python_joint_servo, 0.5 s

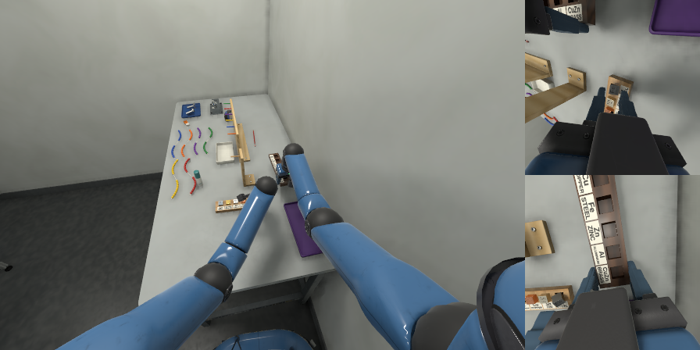R joints -2 45 49 1 -79 -5, 740 -185 63, 25 3 -97, 12 -99 0, 54. L joints -32 32 70 -17 -78 -58, 650 -61 68, 49 4 -87, -87 1 -49, 27. Torso joints 678. Base. Head -6 47. Camera 110 -9 784, 68 -8 -73, -11 -99 0
right.servo_j([-0.041, 0.794, 0.848, 0.017, -1.386, -0.082])
right.gripper.move(0.054)
left.servo_j([-0.555, 0.557, 1.219, -0.305, -1.360, -1.010])
left.gripper.move(0.027)
torso.move(0.678)
base.move(0.000, 0.000, 0.000)
head.move(-0.111, 0.816)

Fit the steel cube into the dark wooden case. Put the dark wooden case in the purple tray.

right.servo_j([-0.041, 0.790, 0.855, 0.018, -1.386, -0.082])
right.gripper.move(0.044)
left.servo_j([-0.555, 0.574, 1.148, -0.318, -1.323, -1.000])
head.move(-0.113, 0.814)
